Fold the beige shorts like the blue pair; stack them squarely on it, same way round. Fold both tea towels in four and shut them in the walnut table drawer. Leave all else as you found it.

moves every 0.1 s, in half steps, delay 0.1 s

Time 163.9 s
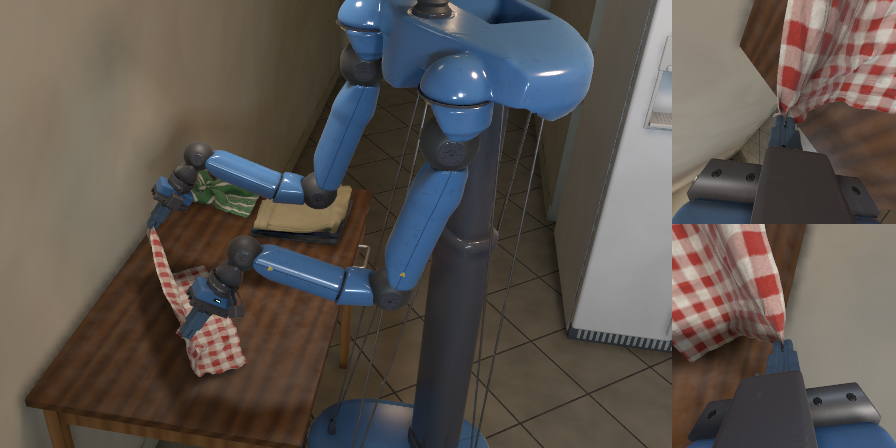C532 R384760656444580480424441473002e494734664 L423766557444580480575560528002e534735563

R478524492502500499500 L481522492
R478524492 L479522493500500497500
R478524492500500497500 L479520493
R477522493 L481520492502500499500
R482518494 L485516494
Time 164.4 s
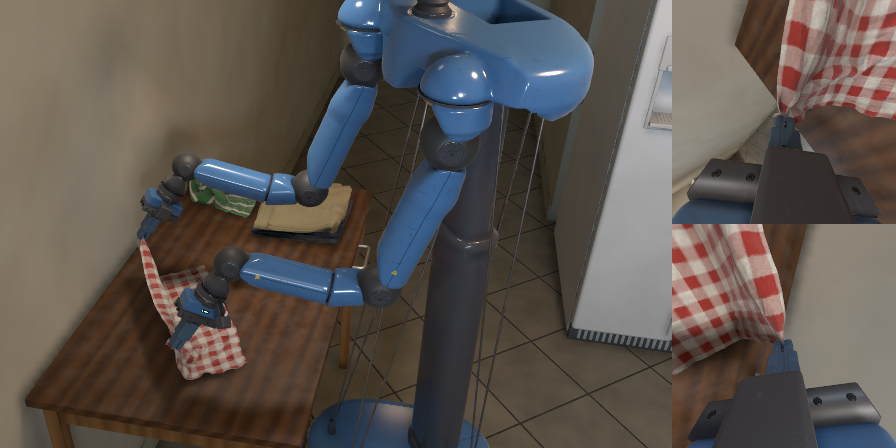C532 R378767653446582480423442473002e488732664 L417772555445581480576558528002e528733563

R488512494 L491512495
hold
R500500500 L500500500
hold
hold
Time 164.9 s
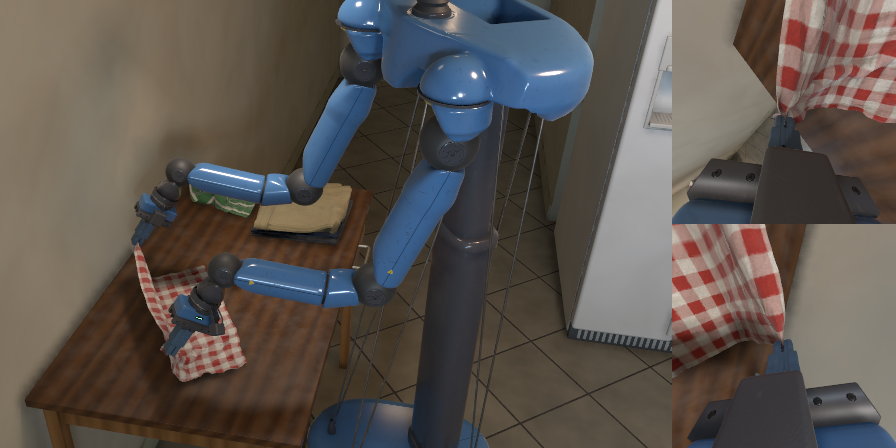C532 R374770652446582480423442473002e486731663 L414775554445581481577558528002e526732563

hold
hold
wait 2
R507502502 L507500502
R515504506 L514500505
R522506508 L521504507
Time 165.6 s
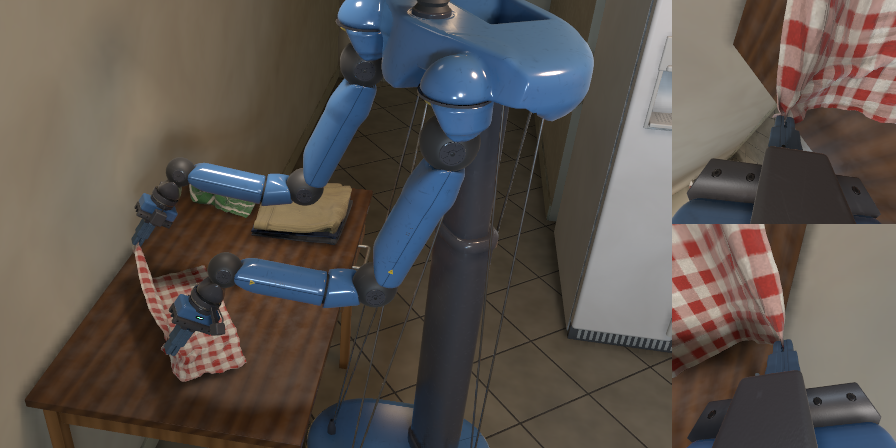C532 R375771652446582480423442473002e486731663 L415775554445581481577558528002e527733563

R526510510 L525506509
R529512511 L526506510
R529514511 L526508510500502500500
R527514512501502502500 L525510509
R526514510 L525510509
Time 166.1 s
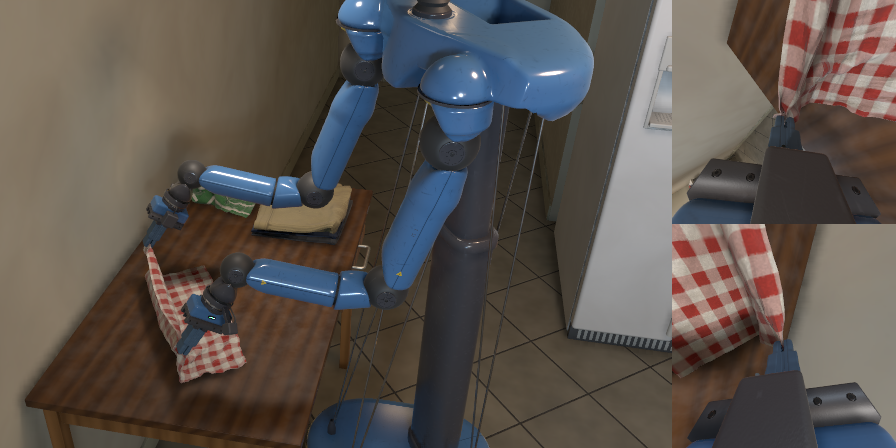C532 R382774655446582480423442473002e493734664 L421776557445581481577558527002e533735563

R526516510498500501500 L525510509498500501500
R526516510 L523512507
R526518510 L522514508
R525518509501500502500 L520516510498500501500
R523518507500500503500 L519516508
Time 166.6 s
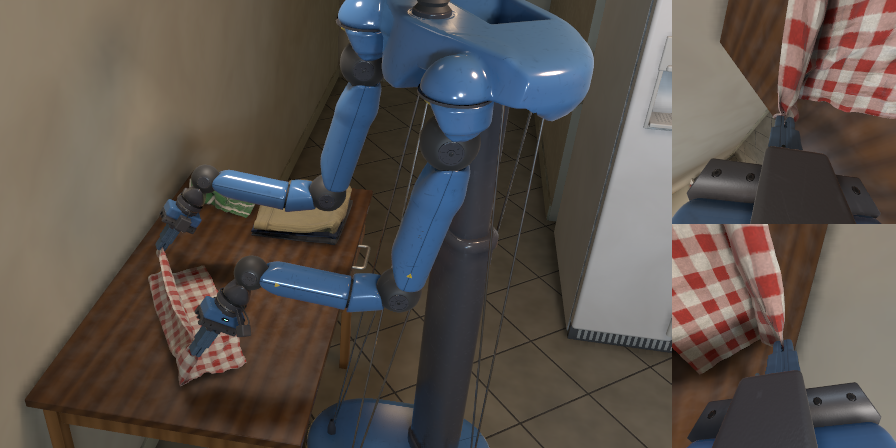C532 R389778658445581480424441473002e501736664 L428780559445581480576559527002e540736563

R525520509 L521518507
R523520510 L521518507501500502500
R523522510 L521520507500500503500
R522522508500500503500 L521522507
R523522507 L518520506
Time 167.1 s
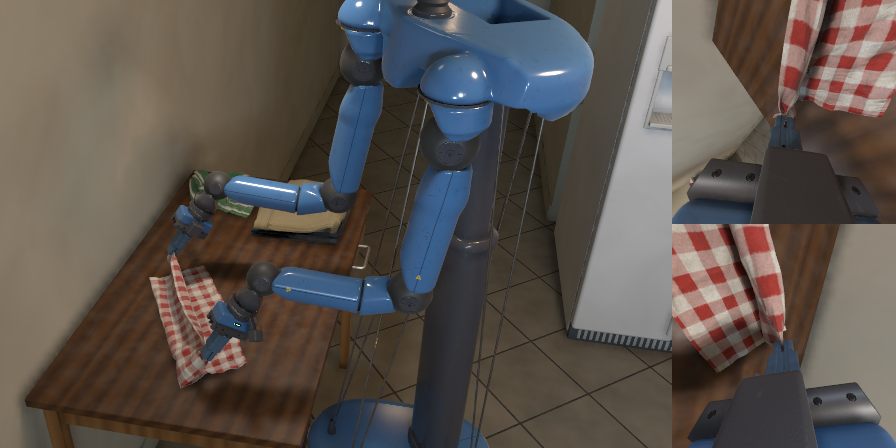C532 R396784660444580480424440473002e509737664 L433785561443580480575560526002e546737563

R518518506 L514518505500500500500
R511514504 L510514503
L504506502
R503502500
hold
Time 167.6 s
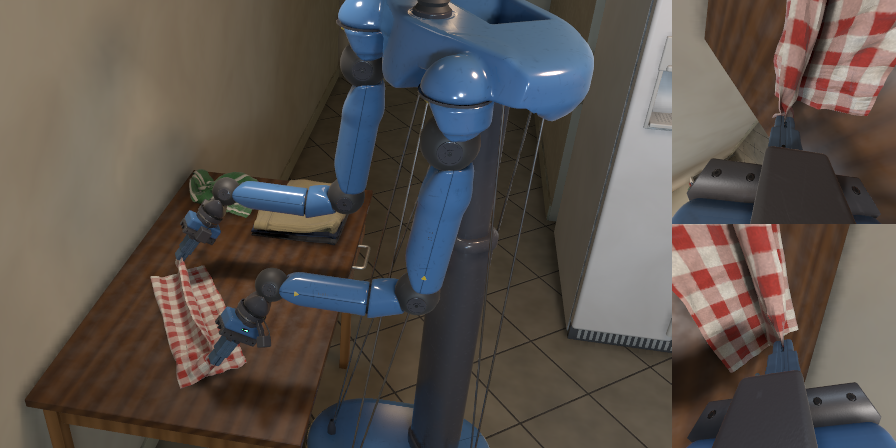C532 R400788662443579480425439473002e513737664 L437789562443579480575561526002e549737563

hold
R500498500
hold
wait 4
R502504503500500503500 L505504504500500503500
R503508508498500504500 L509508508498500504500
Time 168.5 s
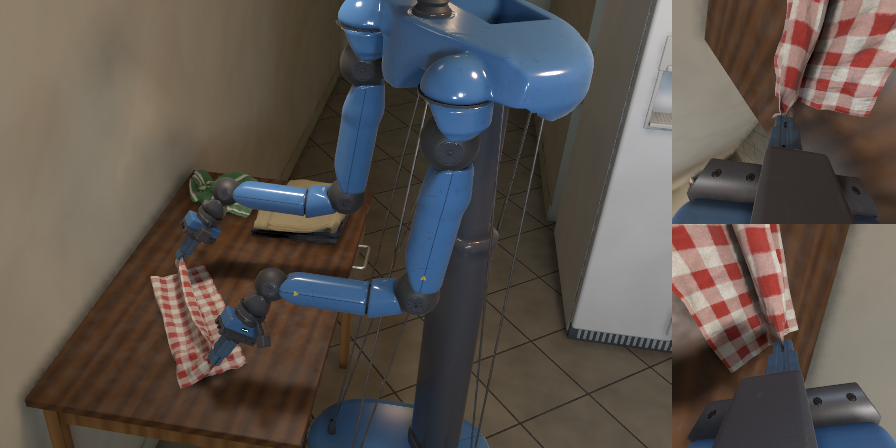C532 R400788662442579480425439473002e513737664 L437789562442579480575561526002e549737563

R509510511496500505500 L511512511498500507500
R510514513498500507500 L514514515498500507500
R511516514499500508500 L515514516498500507500
R511516514496500508500 L517516515498500507500
R510518513496500508500 L515518513499500508500
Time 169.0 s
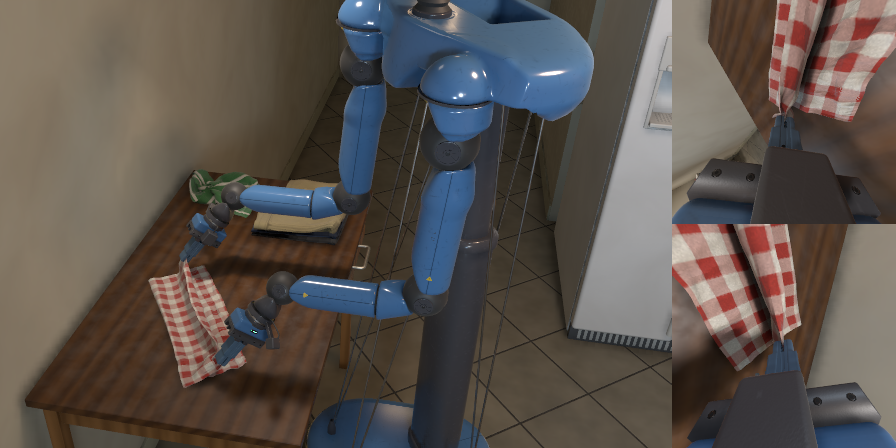C532 R402792665438575478430434475002e517738664 L440793566438575478571566525002e554738562

R511518511498500507500 L514516515499500508500
R511516511498500507500 L517516515496500508500
R513518513498500507500 L517516515496500508500
R514518512498500507500 L515516513498500507500
R514518512497500510500 L515518513498500507500
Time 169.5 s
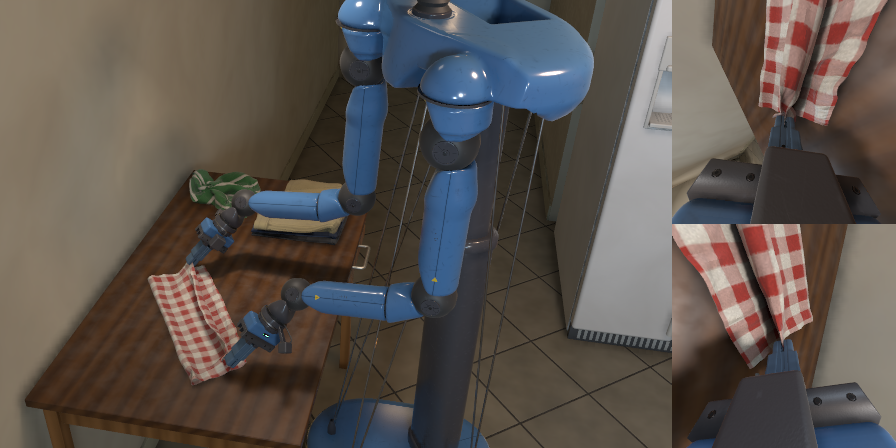C532 R406797668433570476434428477002e520738663 L445798570432569476565572523002e558738561

R514518512497500510500 L515518513498500507500
R513518510498502507500 L514516512498500507500
R511514507498502504500 L513514510498500507500
R509510505498500504500 L511510507
R505506504
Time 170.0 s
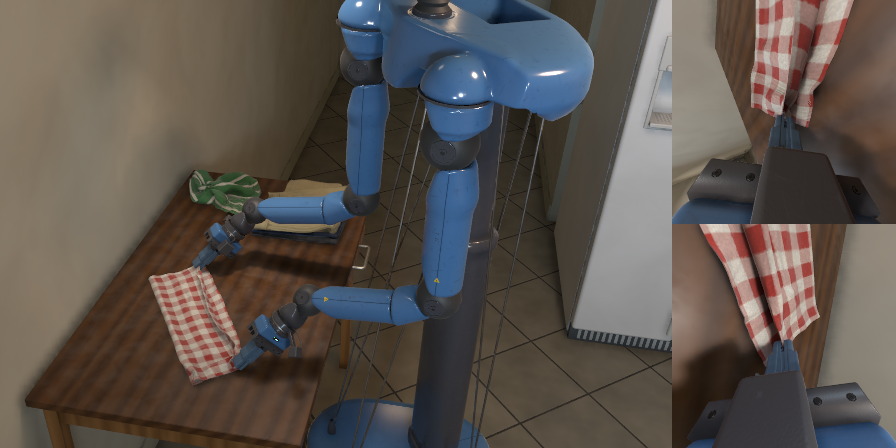C532 R409802671428565475439424479002e523738662 L449802573428564474560577522002e561738560

hold
hold
hold
hold
hold
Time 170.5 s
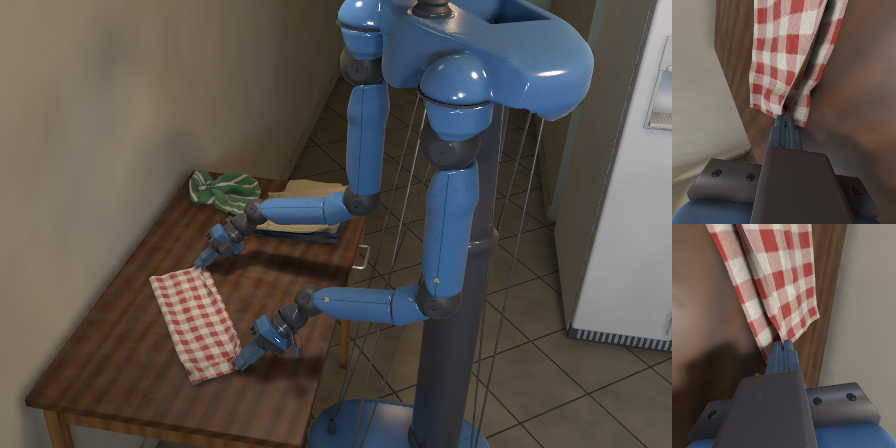C532 R409803671428564474440423479002e523738662 L449803573428564474561576522002e561738560

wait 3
R500498500500500500516 L500498500498500501516
R501496502
L501496502
R503498500
R503496500 L503496500
hold
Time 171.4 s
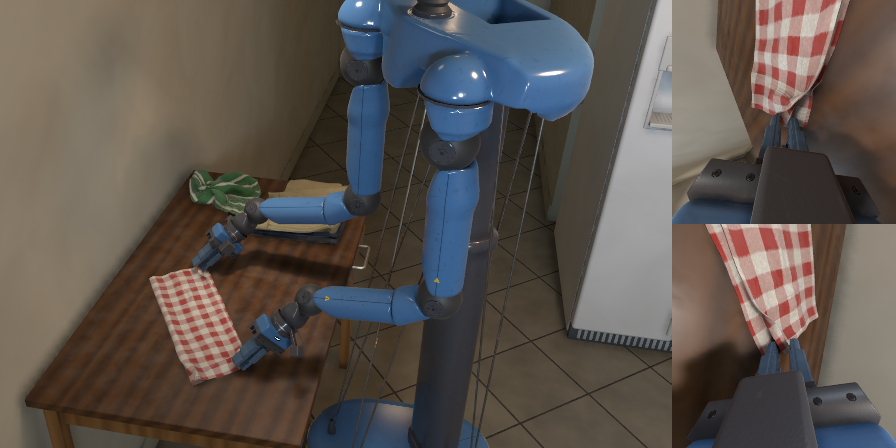C532 R410802671428564474440423479018e524738662 L449802573428564474560577521018e561738560

R500498500
hold
R500500500502498499500
hold
R500498500500500500500 L500498500
hold
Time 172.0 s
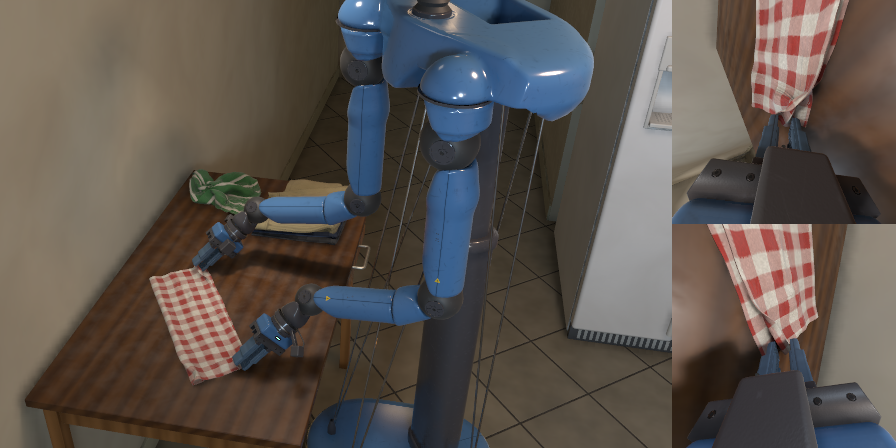C532 R410802671428565474439424478018e524738662 L449802573428564474560577521018e561737560

R503500500 L503500500
R515498506 L514498505
R529494511500500497500 L529492511502500499500
R542488515 L541486516502500496500
R548482516502502496500 L545482516501500494500
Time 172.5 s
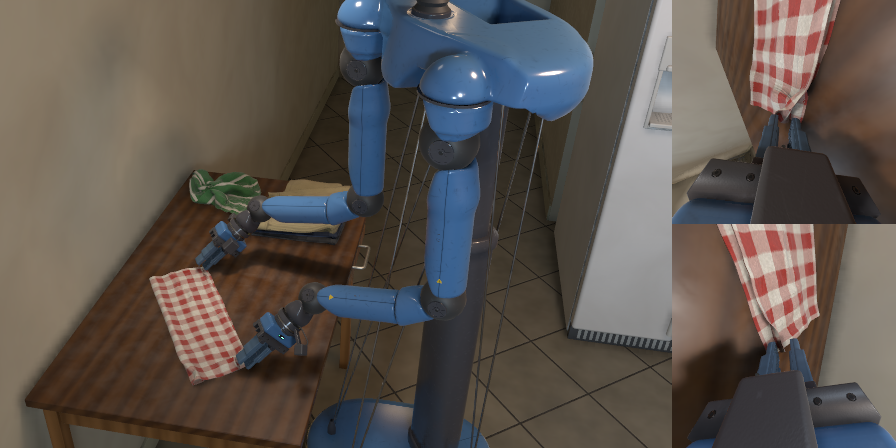C532 R413801673429565474439424478018e526737661 L452801575428564474561577522018e564737558

R533478510503502490500 L530478509503500490500
R514474505505500486500 L512476503506500485500
R497470500507500479500 L496470498508500478500
R488464497510500474500 L488462497510500474500
R483456498511500471500 L481456495511500471500
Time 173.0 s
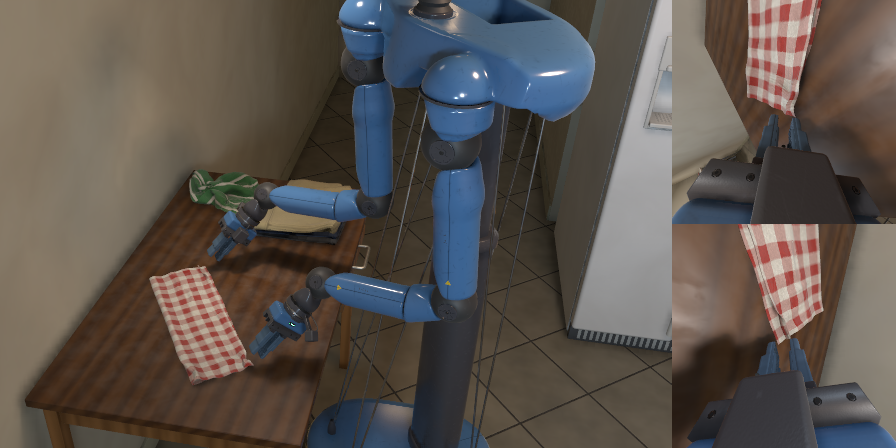C532 R420794675436574477431432476018e531737659 L459794576437574477570567525018e567737557

R481452495511500471500 L478452492511500471500
R480452490509500473500 L475452491510500474500
R478454492509500473500 L473454491509500473500
R477458490509500473500 L473458491509500473500
R474462490510498474500 L473464491509500475500
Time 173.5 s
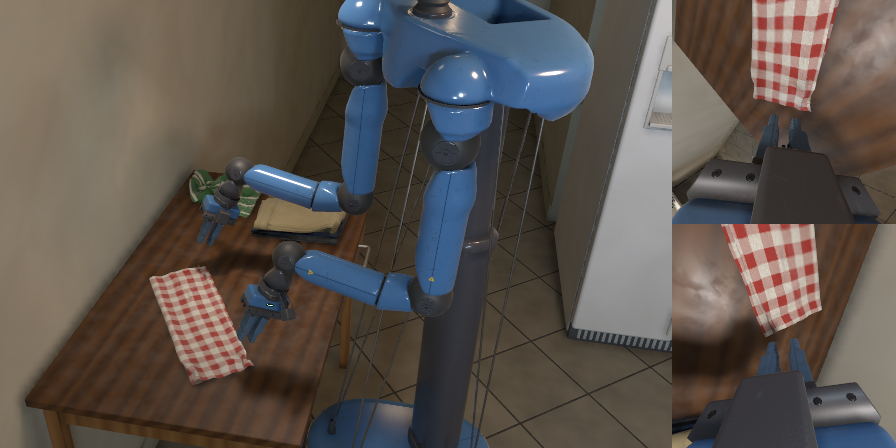C532 R415782673458590485415456471018e517738664 L453782575459590486585544530018e554738562

R473468488509498475500 L471468492509498475500
R471470485509500475500 L468468492509498475500
R468470482509500475500 L463470491509500475500
R465472481508500478500 L463472491507500477500
R471478485506500482500 L469478493506500482500
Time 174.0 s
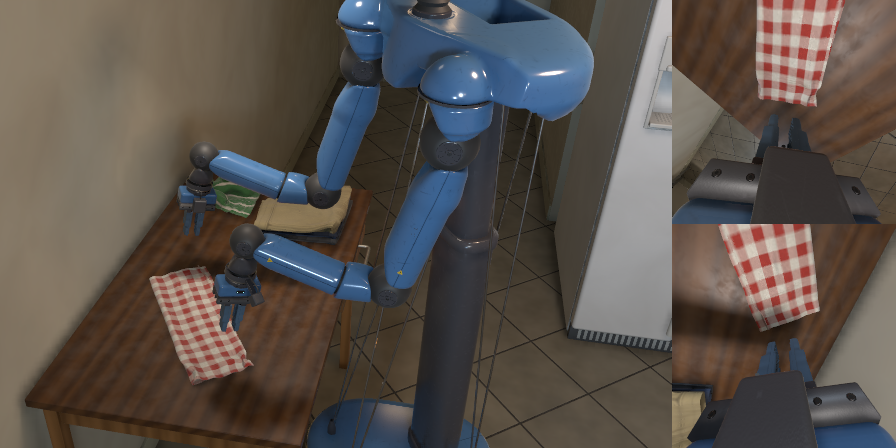C532 R407772669481598494408480467018e495734666 L444772572481598494592520533018e532734565

R480484488505500486500 L478484494506500488500
R489490493 L490492497502500493500
R499496498 L499496498
hold
hold
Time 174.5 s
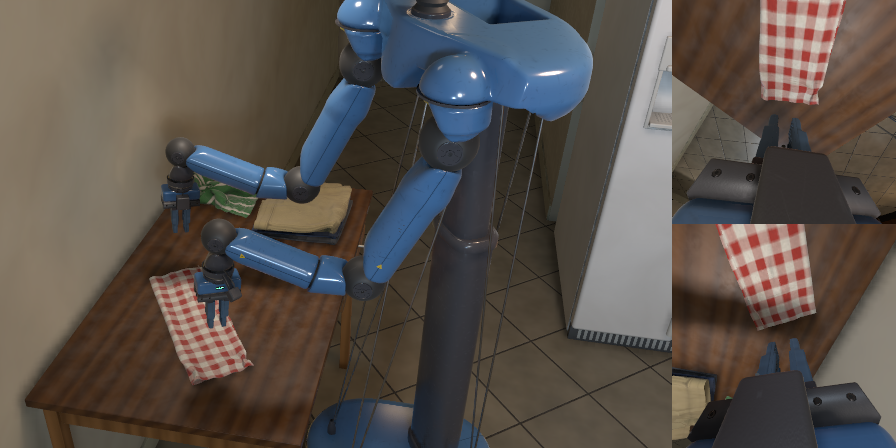C532 R402769667492600497406491467018e484730665 L439769571492600497594508533018e521730565

R501500504498500501532 L496502508500492500540
R505500509 L492502516502484499540
R508498514500500503500 L487502525502476499540
R511498517499500506500 L485502532502468499540
R511498517498500504500 L484502535503464498540
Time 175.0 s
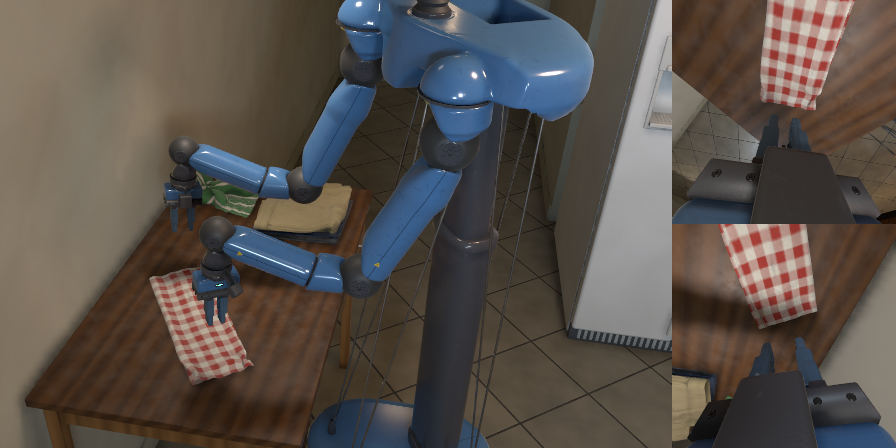C532 R403769669490599497406490467040e486731665 L437769574493600497589508544018e519729566

R512496519498500504500 L484504535503466498540
R514496517498500504500 L483506536503466498540
R514498515498498504500 L484506535503466498535
R512496516498498504500 L484506535503466498500
R512494516498500504500 L484508535503464498500
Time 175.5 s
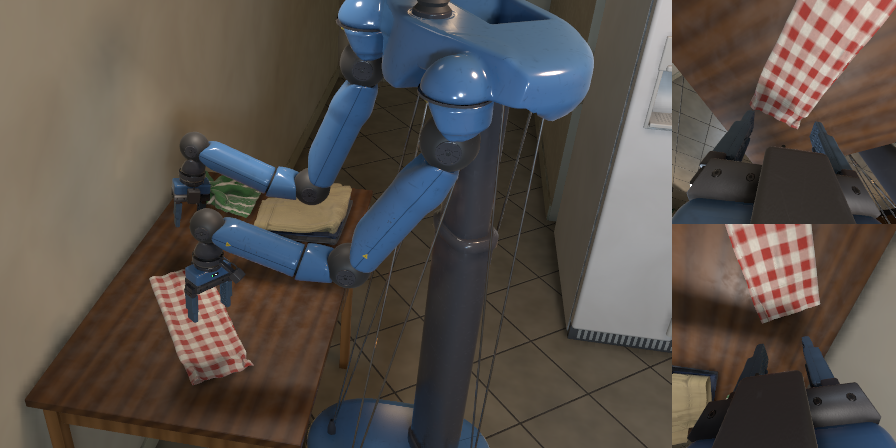C532 R406768673486599495407485467050e491733667 L433771584497600497570504572088e512725571

R514496515498500504500 L484510535502464499500
R515496516499500506500 L486510534502466499500
R515494516499500506500 L486510534503466498500
R515496513498500504500 L484508535504466499500
R513496513496500508500 L483510534503466500500
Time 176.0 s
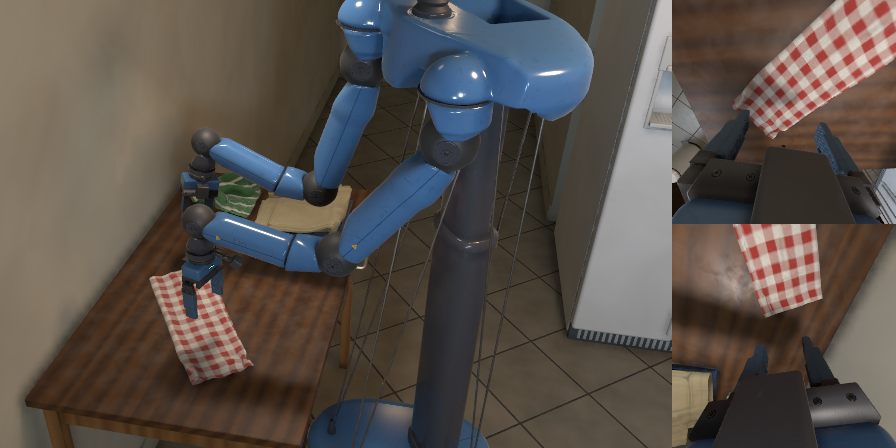C532 R410767678481598493408480467050e496734668 L428774594500600499542501591094e506721575

R514494512494500512500 L483512534500466500500
R515494513495500514500 L486516534500466500500
R515492513495500514500 L486516534500466500500
R517492512495500514500 L485518532500466500500
R517492509495500514500 L485520532501466502500
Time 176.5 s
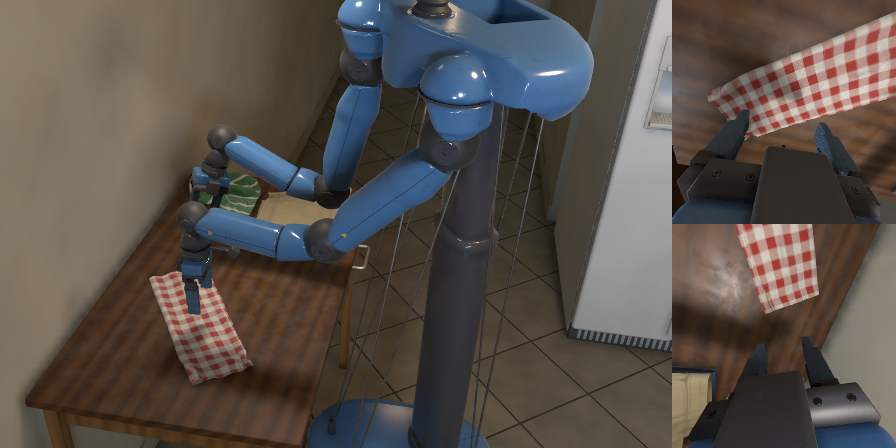C532 R414765681471595489411469468050e504736668 L424778604500600499509501600094e500715580

R519492508495500514500 L485522532501464502500
R519490511495500514500 L483524534500464500500
R520490510494500512500 L483526534500466500500
R519492508494500512500 L485524532501468502500
R516492508496500511500 L488520524501474502500
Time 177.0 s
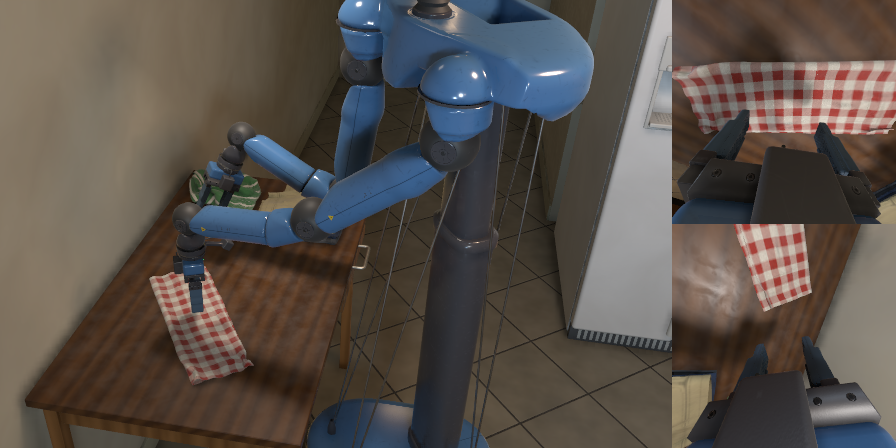C532 R420763684458590485416456470050e514737666 L419784613500600499475501597094e491705586

R511494504499500508500 L494514518500480500500
R506498501498500504500 L497506510
L500500503500498500500
R500498500
hold
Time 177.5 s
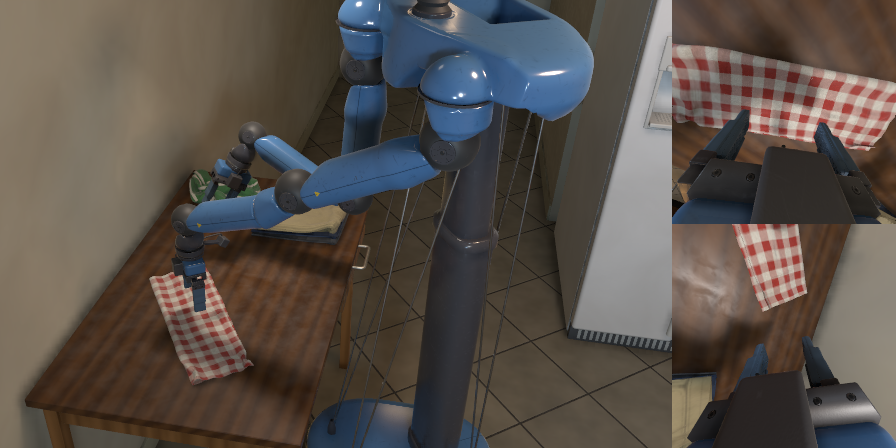C532 R422762685453586483419450471050e518738664 L418788617500600500461500592094e484693591

R501500502 L502502499e506514498
R501510502e500512500 L502510499e506522498
R500526500e500526500 L500526500e502530499
R500540500e502538499 L500540500e496530501
R500546500e502542499 L499548498e490522503
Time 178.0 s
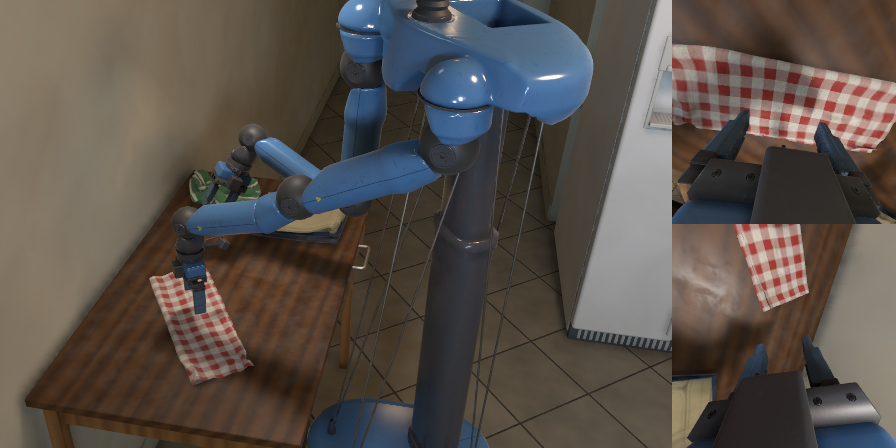C532 R422764685453586483419450471050e518741664 L418791617500600500461500592094e485697591

R500548500e502542499 L497548500e492528503
R500540500e500542500 L498540501e502546499
R502524499e498534501 L500526500e512556496
R502508499
R500500500
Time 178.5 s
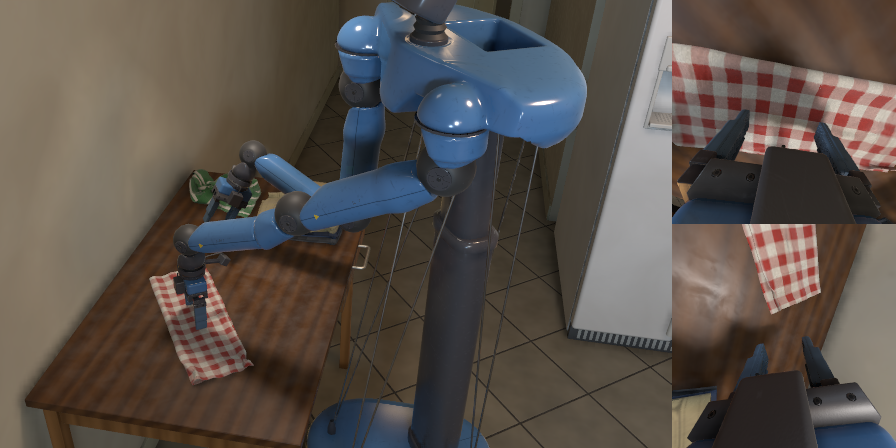C532 R422776685453587483419450471050e518752664 L418802617500600500461500592094e484708591

hold
hold
hold
hold
R500506500e502506499 L500498500e512528496
R500514500e502516499 Le522550493
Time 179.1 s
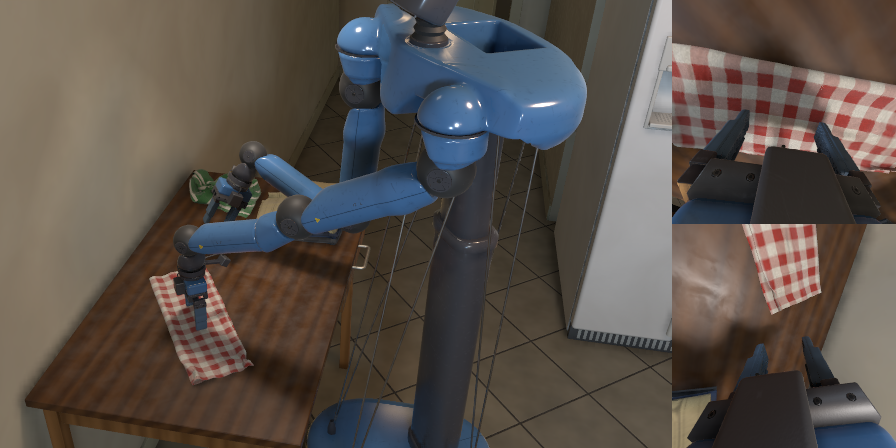C532 R422776685453586483419450471050e518752664 L418802617500600500461500592094e484709591

R502522499e500524500 Le521556491
R500526500e500528500 Le518552494
R500526500e500528500 Le514546495
R500522500e500524500 L500500500e510538497
R500516500e500518500 L501502502e506526498
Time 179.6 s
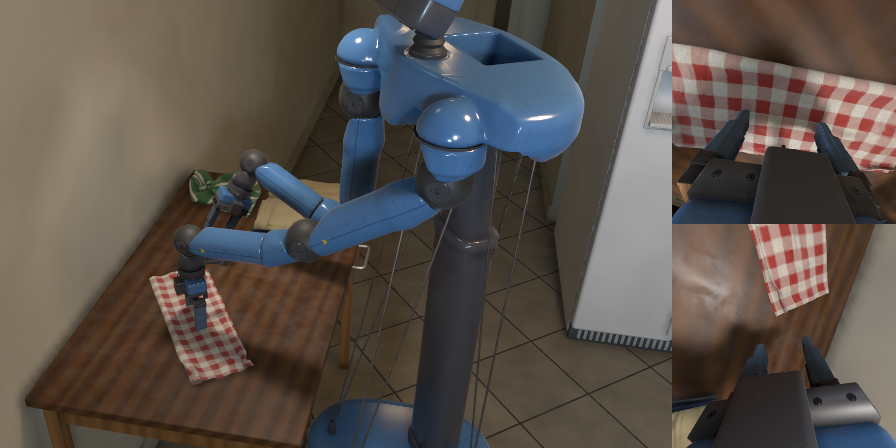C532 R422783685453586483419450471050e518758664 L418802617500600500461500592094e489723589

R500510500e500510500 Le503512500
hold
hold
hold
L499510498
L499518498501500502500
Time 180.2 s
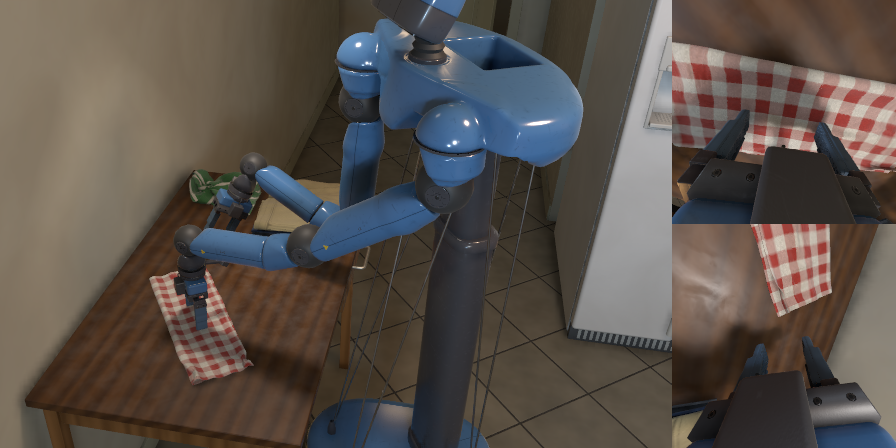C532 R422785685453586483419450471050e518761664 L418802617500600500461500592094e490726588

L499512498
hold
L500500500
hold
hold
L500502500
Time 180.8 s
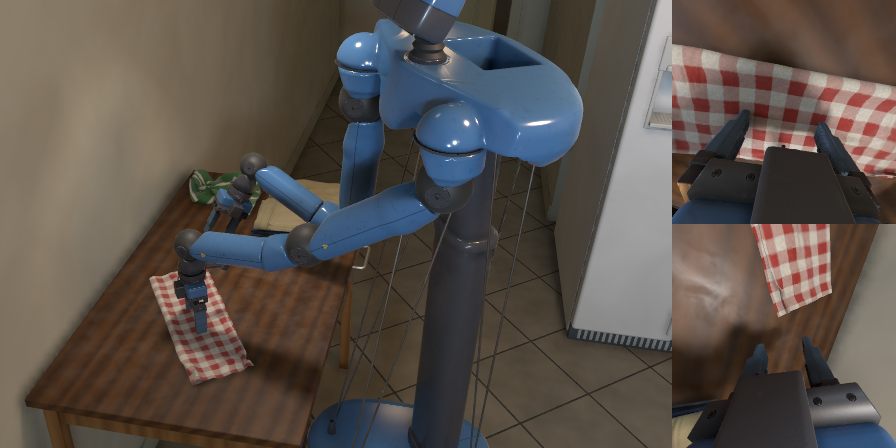C532 R422785685453586483419450471050e518761664 L418805617500600500461500592094e490725588

L500504500
L500504500
L500504500
L503504500
L503504500
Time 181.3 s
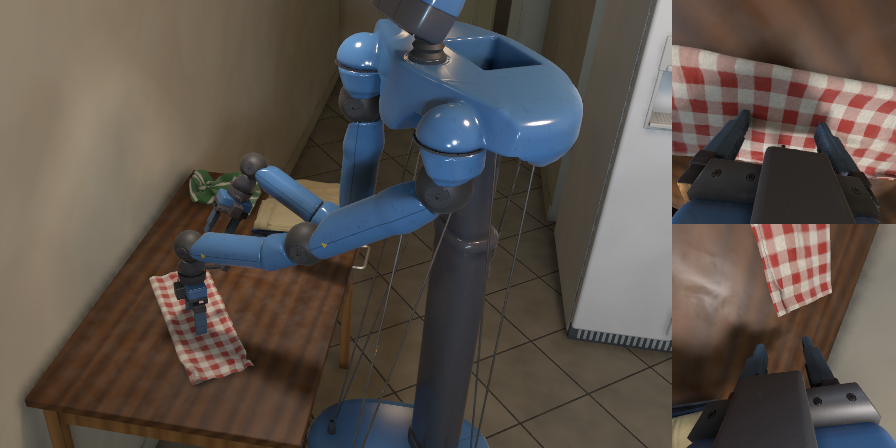C532 R422785685453586483419450471050e518761664 L417806617499600500461500592094e489725589

hold
hold
L500504500
L500506500
hold
hold
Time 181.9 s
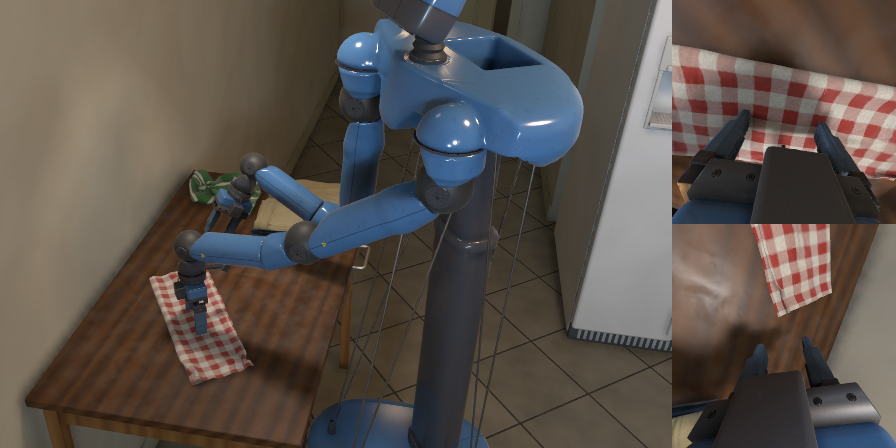C532 R422785685453586483419450471050e518761664 L417806617500600500461500592094e489724589

R500500500
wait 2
L502506499500500500490
L502506499500500500490
L500506500502500499490
hold
L502506499500500500490
L503506500500500500490
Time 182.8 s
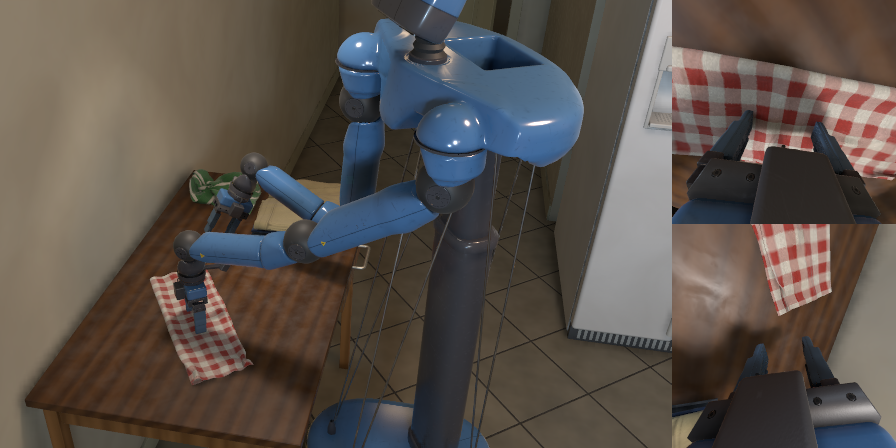C532 R422785685453586483419450471050e518761664 L417806617500600500461500592085e488723589

L503506500500500500490
L502506499500500500490
L502506499500500500490
hold
hold
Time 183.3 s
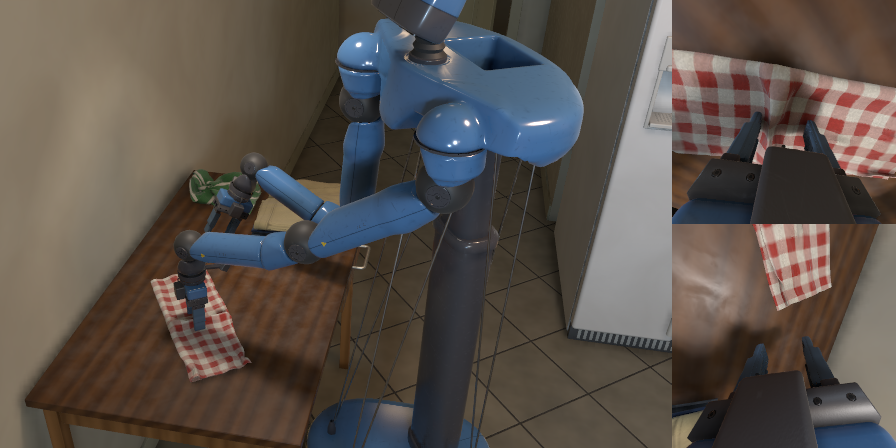C532 R422785685453586483419450471050e518761664 L417806617500600500461500592061e488724589

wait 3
L502508499500500500490
L502506499500500500490
L502506499500500500490
hold
L502506499502500499490
L503506500502500499490
L503506500500500500490
